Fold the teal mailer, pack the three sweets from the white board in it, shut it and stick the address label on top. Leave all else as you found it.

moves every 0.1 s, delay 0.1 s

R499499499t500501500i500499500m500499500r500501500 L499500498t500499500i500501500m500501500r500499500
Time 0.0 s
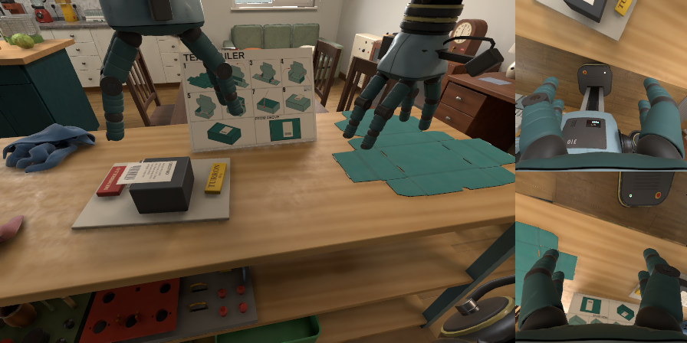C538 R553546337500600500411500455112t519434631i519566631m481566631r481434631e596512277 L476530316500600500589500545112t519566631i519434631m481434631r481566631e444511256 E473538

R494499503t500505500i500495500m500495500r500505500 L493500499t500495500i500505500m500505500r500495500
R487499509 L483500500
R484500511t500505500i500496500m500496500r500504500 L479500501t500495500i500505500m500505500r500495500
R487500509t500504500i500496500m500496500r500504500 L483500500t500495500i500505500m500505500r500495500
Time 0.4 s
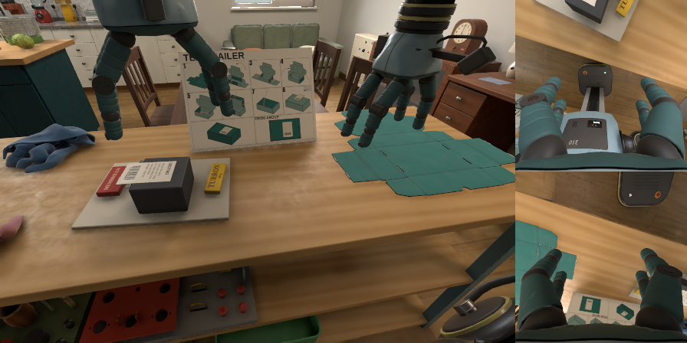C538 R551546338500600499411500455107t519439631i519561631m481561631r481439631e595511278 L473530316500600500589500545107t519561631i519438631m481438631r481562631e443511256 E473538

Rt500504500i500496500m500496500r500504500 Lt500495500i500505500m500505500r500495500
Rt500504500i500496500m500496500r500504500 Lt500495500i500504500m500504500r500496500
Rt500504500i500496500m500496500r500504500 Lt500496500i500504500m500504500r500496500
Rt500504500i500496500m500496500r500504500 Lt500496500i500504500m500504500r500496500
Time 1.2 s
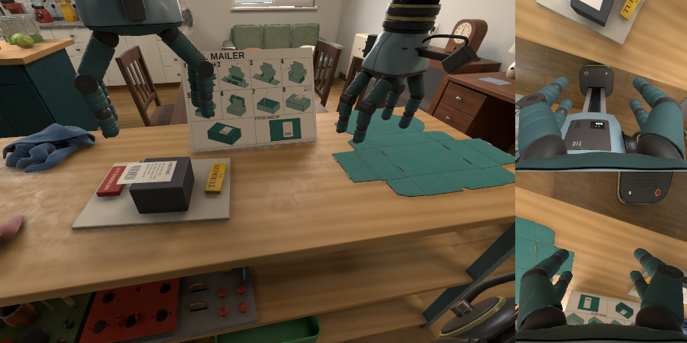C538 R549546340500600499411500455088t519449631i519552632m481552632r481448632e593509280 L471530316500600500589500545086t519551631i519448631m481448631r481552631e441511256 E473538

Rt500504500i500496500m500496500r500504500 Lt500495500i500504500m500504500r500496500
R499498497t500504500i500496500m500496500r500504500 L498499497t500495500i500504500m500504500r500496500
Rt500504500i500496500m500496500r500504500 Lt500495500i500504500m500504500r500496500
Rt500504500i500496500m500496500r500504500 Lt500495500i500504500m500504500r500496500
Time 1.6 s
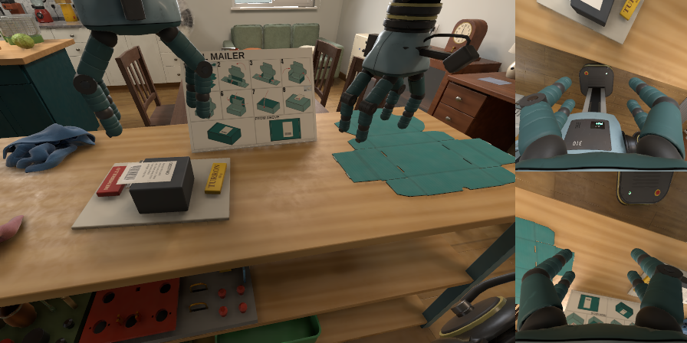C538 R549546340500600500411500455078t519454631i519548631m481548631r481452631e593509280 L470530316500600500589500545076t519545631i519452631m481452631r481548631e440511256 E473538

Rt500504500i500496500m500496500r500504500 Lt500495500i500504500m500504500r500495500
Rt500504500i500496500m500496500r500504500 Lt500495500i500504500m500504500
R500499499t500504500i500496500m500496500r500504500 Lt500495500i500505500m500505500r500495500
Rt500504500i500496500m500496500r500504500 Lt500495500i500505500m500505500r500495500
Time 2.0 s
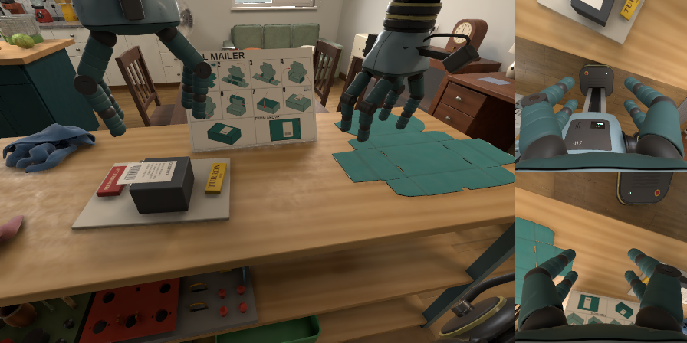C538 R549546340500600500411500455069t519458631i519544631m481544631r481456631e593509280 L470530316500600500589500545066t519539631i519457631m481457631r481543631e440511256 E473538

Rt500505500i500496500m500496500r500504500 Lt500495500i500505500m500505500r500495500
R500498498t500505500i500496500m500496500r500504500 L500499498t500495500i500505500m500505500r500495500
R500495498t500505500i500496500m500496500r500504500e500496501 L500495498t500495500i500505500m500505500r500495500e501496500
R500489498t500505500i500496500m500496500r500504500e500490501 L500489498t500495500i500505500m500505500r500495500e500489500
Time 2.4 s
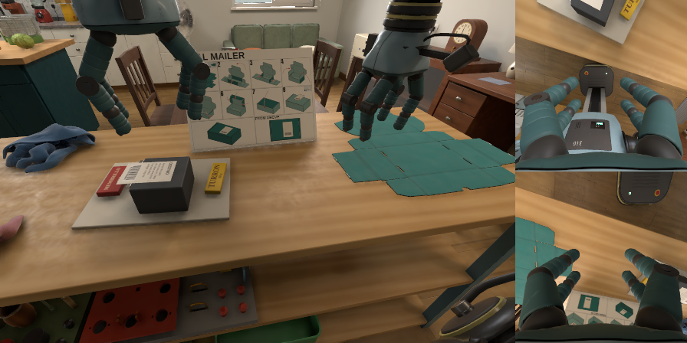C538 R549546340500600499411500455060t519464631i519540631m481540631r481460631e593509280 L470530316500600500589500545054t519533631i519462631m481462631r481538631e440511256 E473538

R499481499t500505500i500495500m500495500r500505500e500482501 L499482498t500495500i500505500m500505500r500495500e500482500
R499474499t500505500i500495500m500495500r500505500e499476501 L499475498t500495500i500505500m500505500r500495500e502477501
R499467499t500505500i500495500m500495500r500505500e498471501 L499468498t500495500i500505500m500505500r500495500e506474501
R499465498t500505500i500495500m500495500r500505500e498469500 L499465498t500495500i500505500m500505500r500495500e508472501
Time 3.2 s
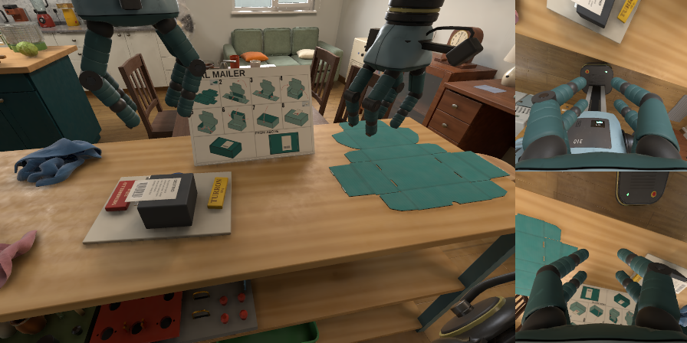C538 R549544340500600500411500455035t519478631i519529632m481529632r481471632e592509280 L470528316500600500589500545029t519519631i519474631m481474631r481526631e442511255 E473538

R499471499t500506500i500494500m500494500r500506500e500471501 L499471499t500494500i500506500m500506500r500494500e500472501
R499470498t500506500i500494500m500494500r500506500e500471501 L499470498t500494500i500506500m500506500r500494500e500471501
R500469498t500506500i500494500m500494500r500506500e500470501 L499470498t500494500i500506500m500506500r500494500e501471501
R500469498t500506500i500494500m500494500r500506500e500470501 L499469498t500494500i500506500m500506500r500494500e501471500
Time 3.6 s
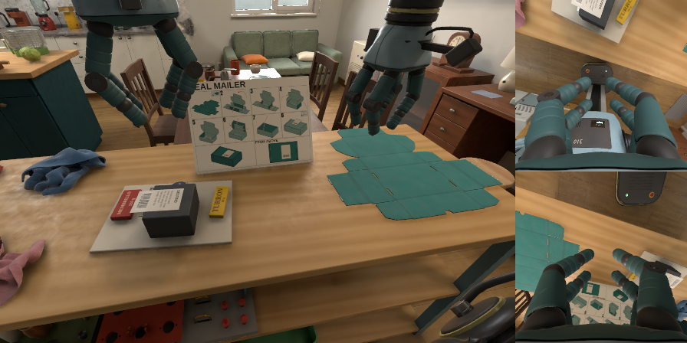C538 R549544340500600499411500455021t519485631i519522632m481522632r481478632e592509280 L470528316500600500589500545015t519512631i519481631m481481631r481520631e442511255 E473538

R500470498t500506500i500494500m500494500r500506500e500470501 L500470498t500494500i500506500m500506500r500494500e500471501
R499469498t500506500i500494500m500494500r500506500e500470501 L500469498t500494500i500506500m500506500r500494500e501471501
R499469498t500506500i500494500m500494500r500506500e499470501 L500470498i500506500m500506500r500494500e501471501
R499469498t500506500i500494500m500494500r500506500e499470501 L499470498i500506500m500506500r500494500e501471501
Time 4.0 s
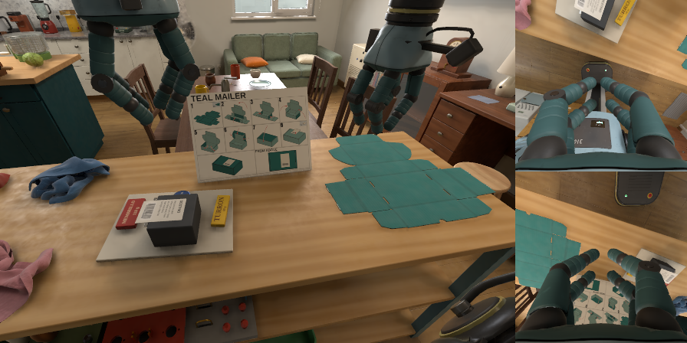C538 R549544340500600500411500455009t519491631i519516632m481516632r481484632e592510280 L470528316500600500589500545003t519506631i519486631m481486631r481514631e442512255 E473538

R499470498i500494500m500494500r500506500e499470501 L499471498i500506500m500506500r500494500e500471501
R500471499i500494500m500494500r500506500e500470501 L499471498i500506500m500506500r500494500e500471501
R500473499i500494500m500494500r500506500e501471501 L499473498t500499499i500502499m500502499r500498499e497471501
R500477499t500501499i500497499m500498499r500502499e502474501 L499477498t500491496i500513494m500512494r500488494e494472500
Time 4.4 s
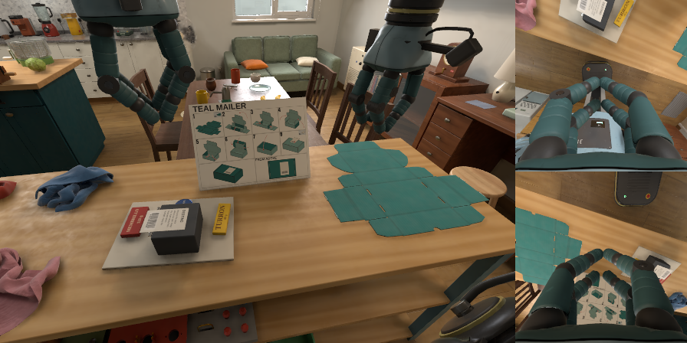C538 R549545340500600500411500455000t519495632i519509632m481508632r481492632e592509280 L470529316500600500589500545000t519505632i519491632m481493632r481507632e442511255 E473538

R499484498t500508496i500486494m500488494r500512494e502481501 L500484498t500494497i500508496m500507496r500493496e495480500
Rt500505497i500492496m500494497r500506497 Lt500496498i500506497m500504498r500496498
Rt500503498i500494497m500496498r500504498 Li500506498
L499498498t500498499i500505498
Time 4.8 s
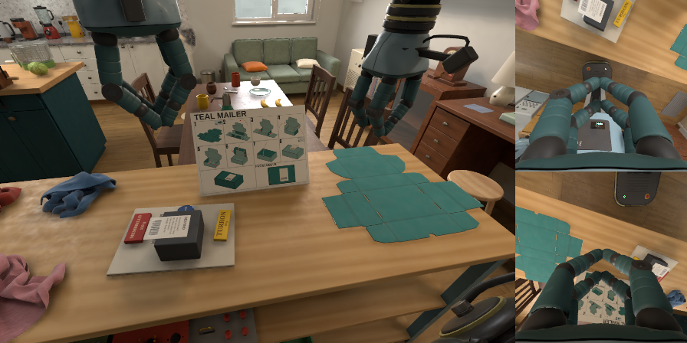C538 R549546340500600500411500455000t519496631i519508631m481506630r481494630e593510280 L470530316500600500589500545000t519504631i519492631m481494630r481506630e440511255 E473538

Ri500495498
R500498498i500495498
Rt500503499
Lr500497499
Ri500496498 Lm500503499
Rt500503499 L502501499501502497500i500505498
Rt500502499 L508504502501504493500
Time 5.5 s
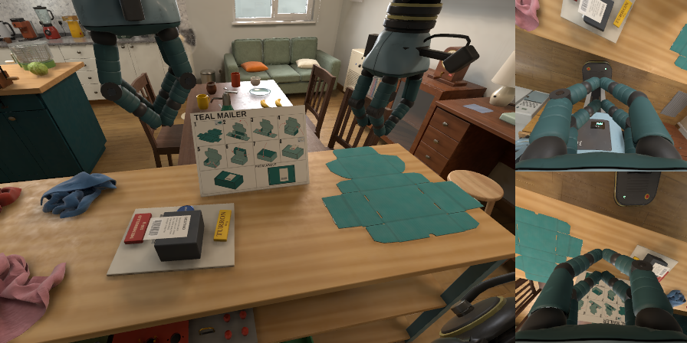C538 R549546340500600500411500455000t519496631i519508631m481506630r481494630e593510280 L470530316500600500590500544000t519504631i519492631m481493631r481507631e440511255 E473538

L516508505501508485500e491505503
L526510508502512477500e487507505
L536510510503515468500i500504497e480510506
L545506510505516459500t500498498e473513507
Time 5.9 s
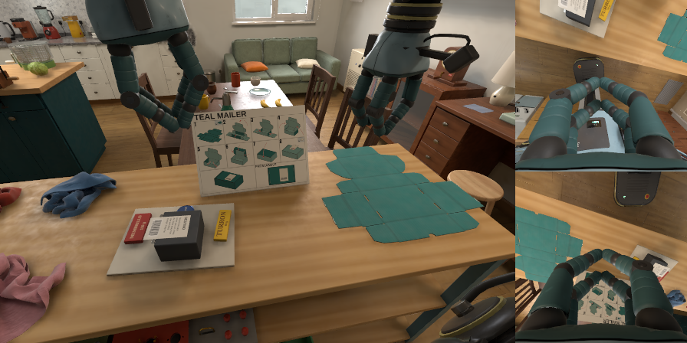C538 R549546340500600500411500455000t519495631i519508631m481506630r481494630e593510280 L476533318515599500592486537000t519504631i519492631m481493631r481507631e438512256 E473538

Rm500497499r500503499 L552498510506515450500i500504498e467518507
L554485510506511441500e462522507
L550468513506506433500t500498499e458527507
L538452518504497427500e454532505
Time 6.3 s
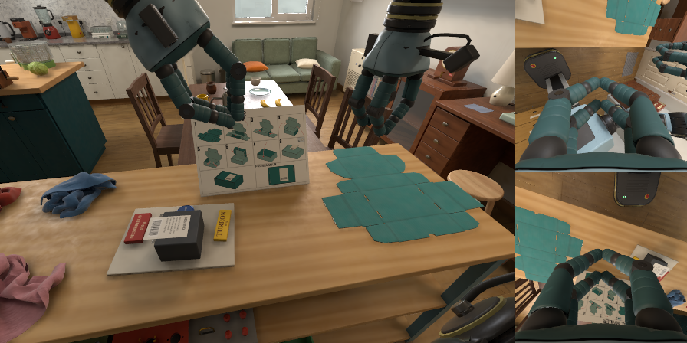C538 R549546340500600500411500455000t519495631i519508631m481507631r481493631e593509280 L495530322568573498572433520000t519505630i519492631m481493631r481507631e426518259 E473538

Ri500496498 L518439528501487424500e451537503
L491436541495476424500e449543500
L461445556487465426500e448547496
L431468570477455432500t500498499e448551491
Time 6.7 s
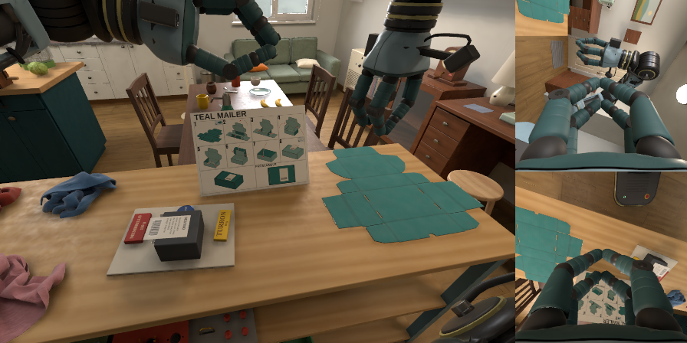C538 R549546340500600500411500455000t519495631i519508631m481507631r481493631e593510280 L501513331599513509510404526000t519505630i519492631m481493631r481507631e416526259 E473538

L408504578465449442500e451553487
L396548577454447455500e454553481
L396592566447448470500
L404626546442452487500e466546477
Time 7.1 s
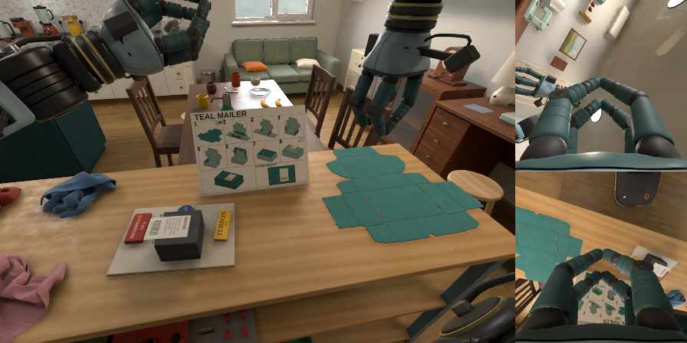C538 R549546340500600500411500455000t519495631i519508631m481507631r481493631e593510280 L474512356574471561439433541000t519505630i519492631m481493631r481507631e401540256 E473538

L415647521440460503500m500504498e472541477
L428655494439470515500e478532478
L440654467438481523500r500496498e482527480
Ri500497498 L448643446440490528500e486520482
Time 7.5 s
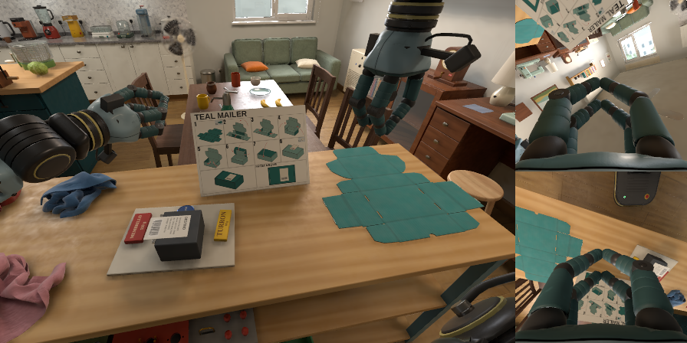C538 R549546340500600499411500455000t519495631i519508631m481507631r481493631e593510280 L445561364536527589420460545000t519505630i519492631m481494630r481507631e389556247 E473538

L451623434445497532500e489516484
L449600432450503535500e493511489
Rm500496498r500504498 L446576436456507537500e497507495
Rt500501499 L444555443461509536500r500497499e500502500
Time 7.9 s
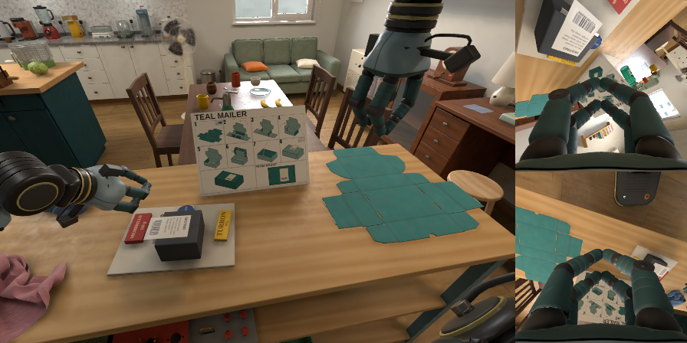C538 R549546340500600500411500455000t519496631i519509630m481507631r481493631e593510280 L431594347519573566431462562000t519505630i519492631m481494630r481506630e386560243 E473538

L446539449466510533500m500503499e501499502
L452525456470509528500e502500503
Ri500496499 L460516462475508523500t500498499i500503498e502501503
L470510470480506517500
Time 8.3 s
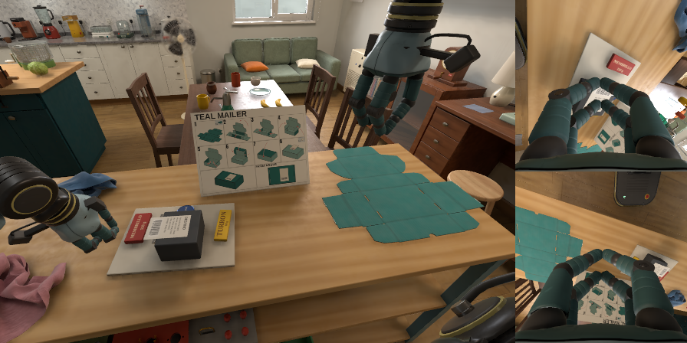C538 R549546340500600500411500455000t519495630i519509630m481506630r481494630e593510280 L413608330493594533452468582000t519505630i519492631m481493631r481507631e386561242 E473538

L480505479485504511500
Rm500497499r500503499 L488502487i500503499
Rt500502499
L498500497498500502500
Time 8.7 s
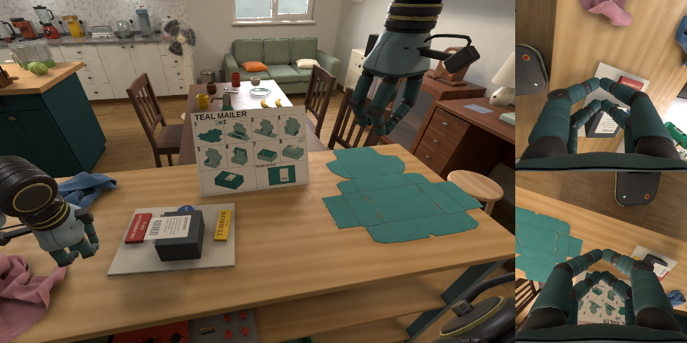C538 R549546340500600500411500455000t519495630i519508631m481507630r481493630e593510280 L408610325485596522458474587000t519505630i519491630m481493631r481507631e386561242 E473538

L499500498
hold
hold
hold
R498501499500498502500
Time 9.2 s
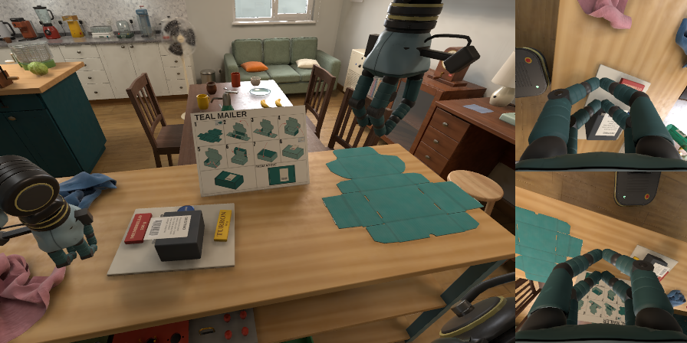C538 R549546340500600500411500455000t519495630i519508631m481507631r481493631e593510280 L407610324484596521458474587000t519505630i519491630m481493631r481507631e386561243 E473538

R495503501501495506500e502503501
R491506503501490512500e506507500
R485509506503485519500e511511500
R479510508505480527500e515516500
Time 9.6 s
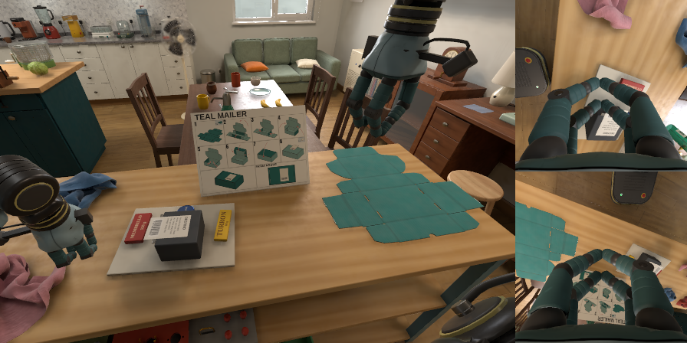C538 R547547341493600500414494450000t519495630i519508631m481507631r481493631e594510280 L407610324484596521458474587000t519505630i519491630m481493631r481507631e386561243 E473538

R472509511508476534500e519521501
R465505515513473541500e522526502 Lm500504499
R460499519519473547500e524532503
R457492524526475552500e526538505
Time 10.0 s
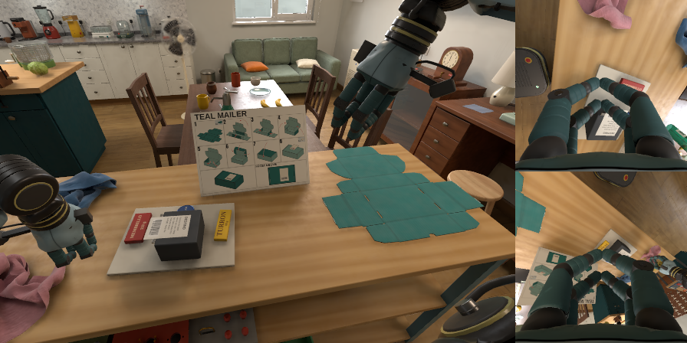C538 R538550345458591502436472429000t519495630i519508631m481507631r481493631e599516280 L407609324484596521458474587000t519505630i519491630m481494631r481507631e386561243 E473538

R456484530533479555500r500504498e525544507 Lm500504498r500496498
R459477537539487556500m500496498e523548510
R465473544543497555500e520552513
R473475551543508550500e516556516 Li500504499
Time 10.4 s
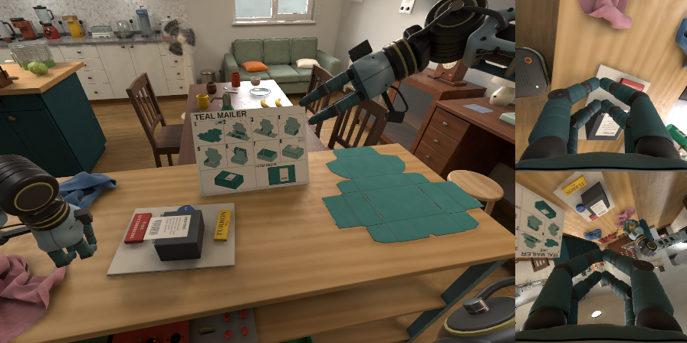C538 R522543356411544514473477406000t519495630i519508631m481506630r481494630e608532283 L407609324484596521458474587000t519505630i519491630m481494631r481507630e386561243 E473538

R480483558541519543500e509557522
R484499562535529532500e502559527
R483521562527535519500e495556530
R476546555518538504500
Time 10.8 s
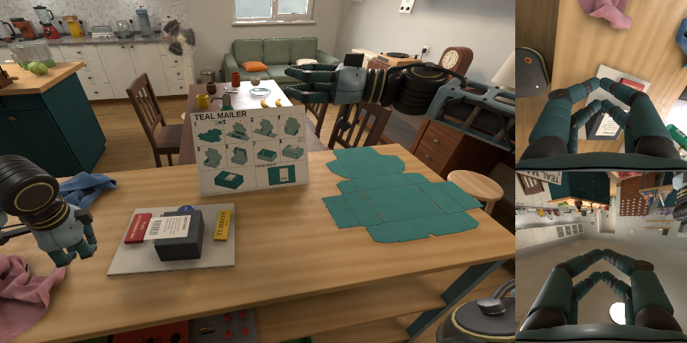C538 R517539373408499539461499408000t519495630i519508631m481506630r481494630e611545287 L407609324484596521458474587000t519505630i519492631m481494631r481507630e386561243 E473538

R468570544509535488500
R460588529502530472500m500497499r500503499 Lm500503498
R455599512497521457500
R455605496494510444500
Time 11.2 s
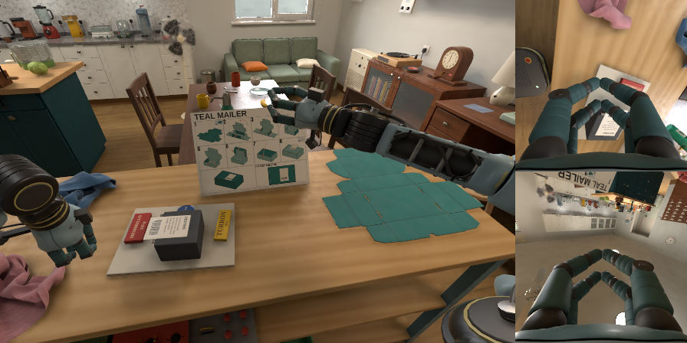C538 R507562389430505571431518430000t519495630i519508631m481507630r481493630e604563300 L407609324483596521458474587000t519505630i519492631m481494630r481507630e386561243 E473538

R460603480492499436500 Lm500503499r500497499
R472594473491490432500e460509536
R488578475489484434500e462502532
R504561483489480438500e465495528
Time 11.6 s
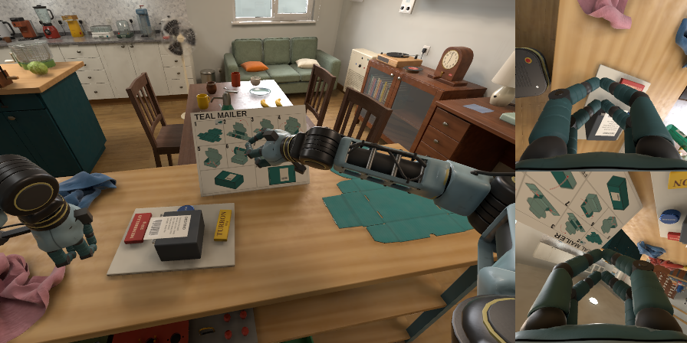C538 R498594384448554566458551425000t519495630i519508631m481507630r481493630e594567311 L408609324484596521458474587000t519505630i519492631m481493630r481507630e386561242 E473538

R515545488487477444500e468492524
R520532489486476451500e470489521
R521521488485475458500e474489517
R519512486485476465500e475489515
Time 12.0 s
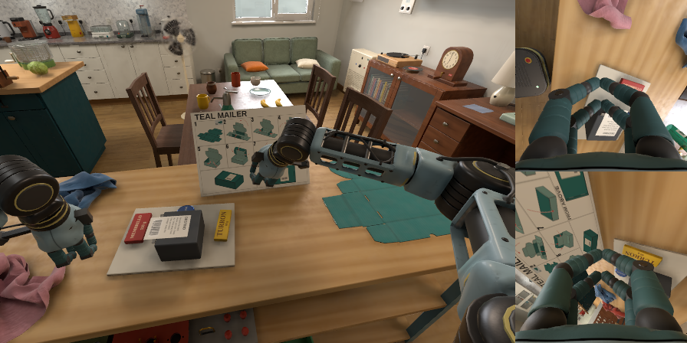C538 R503607380473585546508550414000t519495630i519508631m481507630r481493630e585564317 L408609324484596521458474587000t519505630i519492631m481493630r481507630e386561242 E473538

R516506486486478471500e479488512
R513502487488481477500
R510500489490485483500
R507498492493490489500 Lm500504499
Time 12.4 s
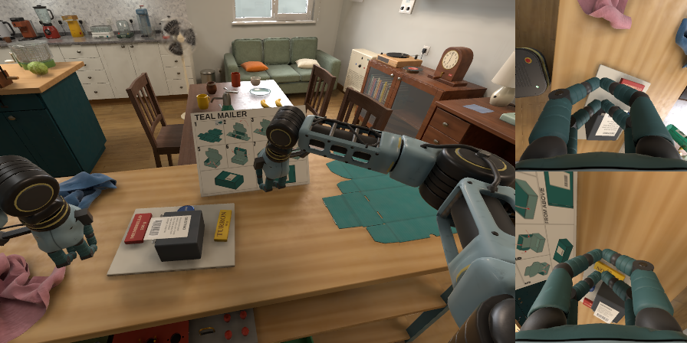C538 R508610376488594531536533413000t519495630i519508631m481507630r481493630e581562320 L408610324484596521458474587000t519505630i519492631m481493630r481507630e386561242 E473538

hold
hold
Lr500496498
hold
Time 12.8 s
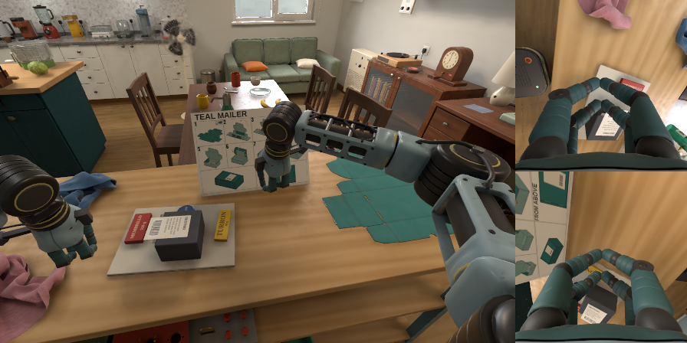C538 R509609375493596525544526414000t519495630i519508631m481507630r481493630e579561321 L408610324484596521458474587000t519505630i519492631m481494631r481507630e386561242 E473538

hold
Rm500496498r500504498
B501496499
B501489497
Rm500496499r500504499 B502481494
B503474492
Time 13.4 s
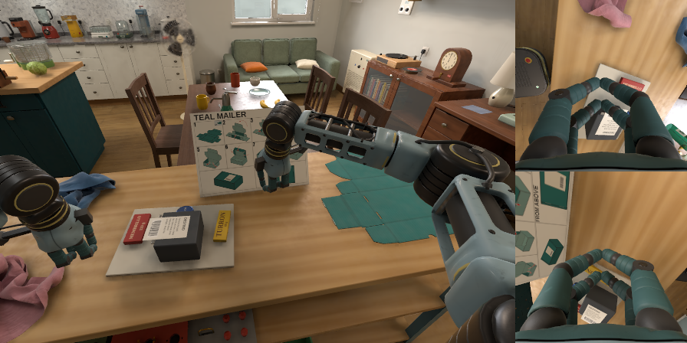C538 R510609375493596526544526414000t519495630i519508631m481506630r481494630e581561322 L408610324484596521458474587000t519505630i519492631m481494631r481507630e389561244 E473538

B504467490
B504461488
Lm500503498 B504455486
Li500503498 B505450484
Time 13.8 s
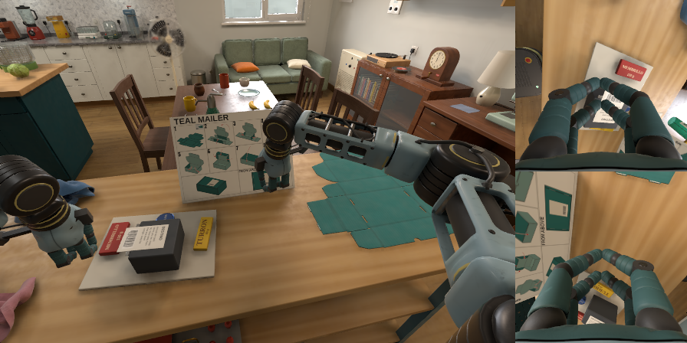C538 R509609375493596525544526414000t519495630i519508631m481506631r481494631e582561322 L408610324484596521458474587000t519505630i519492631m481494631r481507630e389561244 E473538

B506444483
Lr500497499 B506440481
B506436480
Rr500503498 Li500503499 B506434479
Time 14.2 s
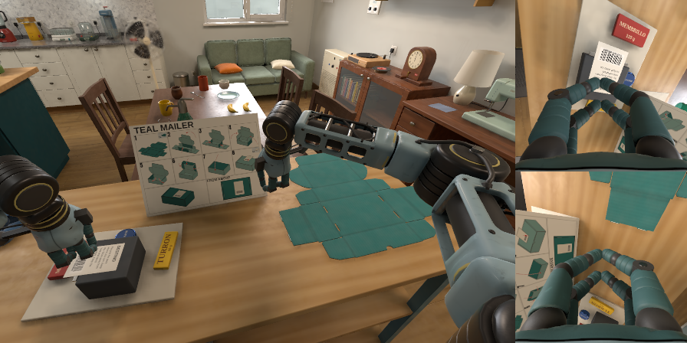C538 R509609375493596526544526414000t519495630i519508631m481506631r481494631e579561321 L408610324484596521458474587000t519505630i519492630m481493630r481506630e387561243 E473538

Rm500497498 B507431479
B507430479
B507429478
B507429478
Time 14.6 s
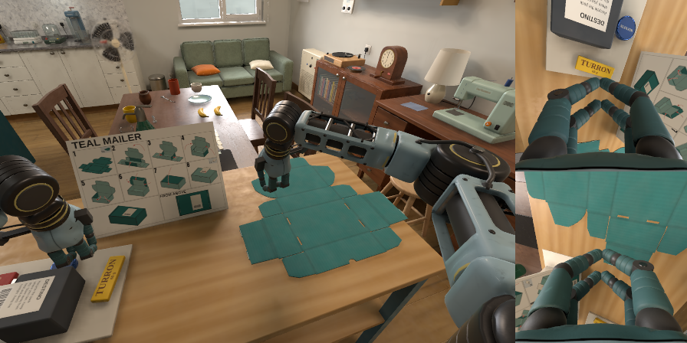C538 R509609375493596525544526414000t519495630i519508631m481506630r481493630e579561321 L408610324484596521458474587000t519505630i519491630m481493630r481507630e386561242 E473538

B507429478
B507431479
B507433480
B506437481
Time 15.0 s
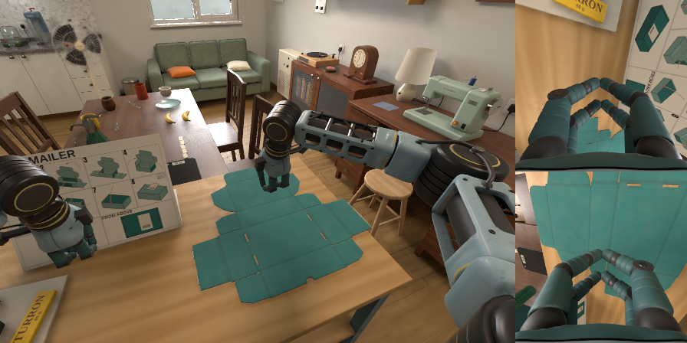C538 R509609375493596525544526414000t519495630i519508631m481507630r481493630e582561322 L408610324483596520458474587000t519505630i519491630m481493630r481507630e389561245 E473538

R499499498 Li500504499 B506440481
B505445482
B505450484
B505456487
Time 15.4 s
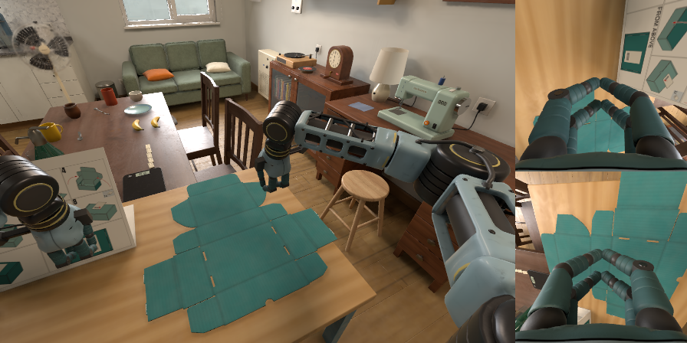C538 R509609375493596525544526414000t519495630i519508631m481507630r481493630e578561321 L407609324483596521458474587000t519505630i519492630m481493630r481507630e386561242 E473538

B504461488
B503468490
B503475492
B502482495
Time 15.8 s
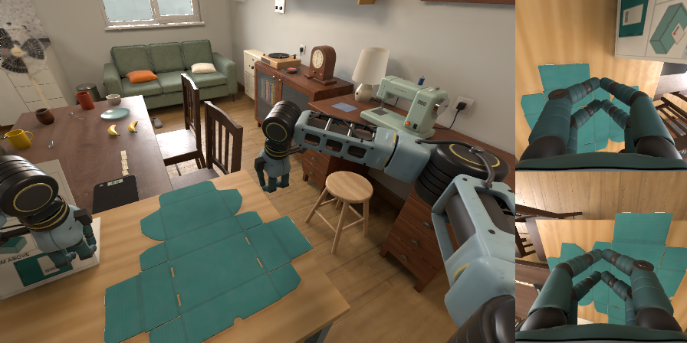C538 R509610374493596525544526414000t519495630i519508631m481507630r481493630e578561320 L407610324483596520458474587000t519505630i519492631m481493630r481507630e386561242 E473538

B501489497
Lr500496499
hold
hold
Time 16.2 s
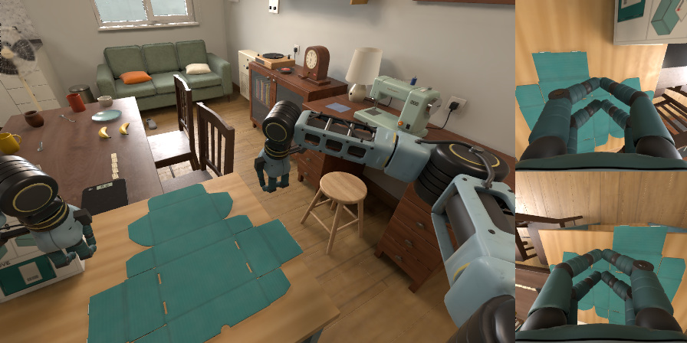C538 R509609374493596525544526414000t519495630i519508631m481507630r481493630e578561320 L407609324483596520458474587000t519505630i519492631m481493630r481507630e385561242 E473538

Lm500504499
hold
hold
hold
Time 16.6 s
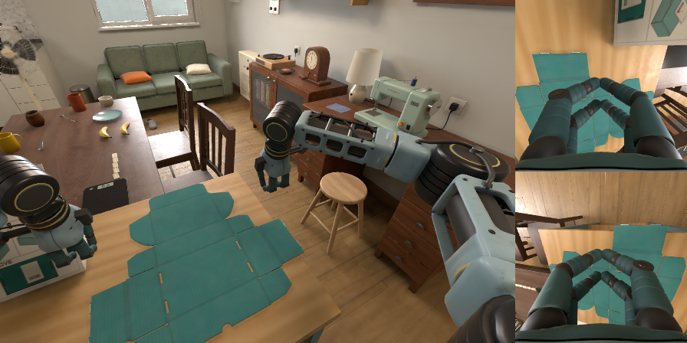C538 R509609375493596525544526414000t519495630i519508631m481507630r481493630e579561321 L408610324484596521458474587000t519505630i519492631m481493631r481506631e386561242 E473538

hold
hold
E512504
E538513
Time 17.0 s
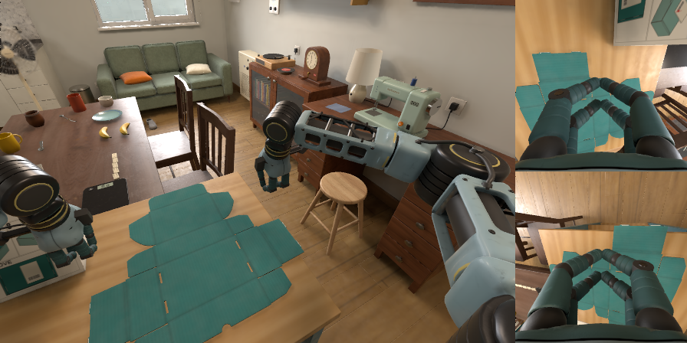C538 R509609375493596525544526414000t519495630i519508631m481507630r481493630e579561321 L408610324484596521458474587000t519505630i519492631m481493631r481506631e386561243 E473538

E569524
E591532
E594533
E574525
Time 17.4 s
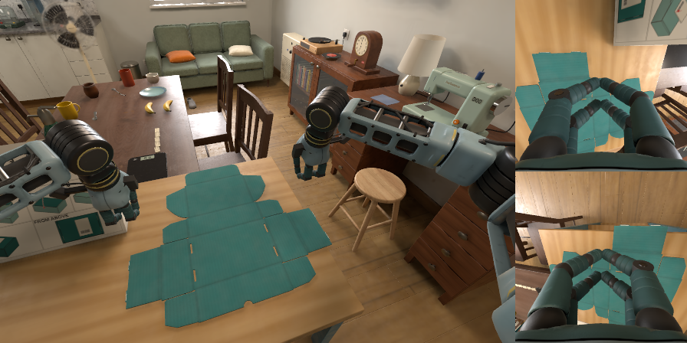C543 R548607368500596526519526405000t519495630i519508631m481507630r481493630e600559297 L436608346490596524483474595000t519505630i519492631m481493631r481506631e394559273 E488543

Lr500497498
hold
hold
Lm500503498
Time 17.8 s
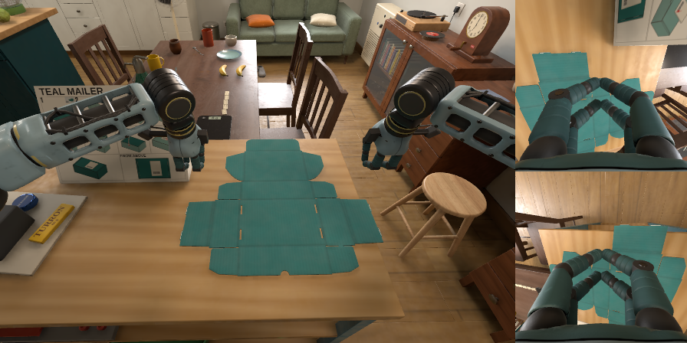C547 R574606356505596526500526403000t519495630i519508631m481507630r481493630e612557276 L461606357495596526502474597000t519505630i519492631m481494631r481507630e405557293 E500547

hold
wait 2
R498519505503500500500 L500519505503500500500
R496538512505499500500 L500539510505500500500
R494555517507499500500 L500557515507500500500t500499500
